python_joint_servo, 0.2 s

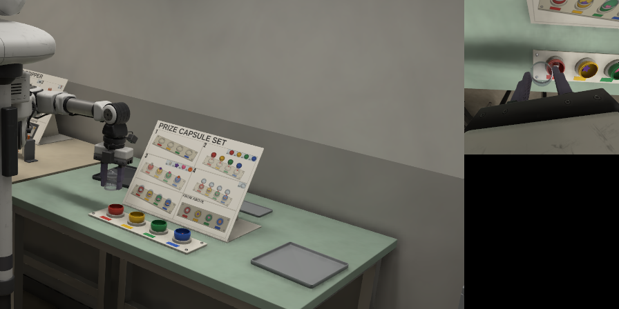R joints -47 91 84 138 84 94 73, 540 -116 957, -1 1 -100, 28 -96 -1, 43. Torso joints 665. Base. Camera -867 -1486 1610, 80 53 -26, 57 -81 10
arm.servo_j([-0.826, 1.587, 1.462, 2.404, 1.473, 1.643, 1.277])
arm.gripper.move(0.043)
torso.move(0.665)
base.move(0.000, 0.000, 0.000)

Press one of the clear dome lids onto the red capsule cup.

arm.servo_j([-0.728, 1.577, 1.507, 2.402, 1.511, 1.612, 1.183])
arm.gripper.move(0.040)
